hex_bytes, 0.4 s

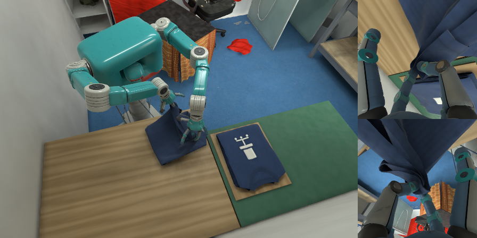R -35 955 661, 27 94 20, -49 -4 87, 0, tips 0 -5 121, 75 0 122, 0 7 125, -76 0 122. L 84 953 441, -1 92 -40, -47 35 81, 0, tips 0 8 121, 75 0 122, 0 -4 124, -75 0 122. Base. Camera 1132, 0 86 50, 100 0 0

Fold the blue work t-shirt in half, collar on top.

8BD7BB7BB84C80B8A8FFF8008008008008008008008008008008008009557C68627CD83988DFFF8008008008008008008008008008008008007F07DB898
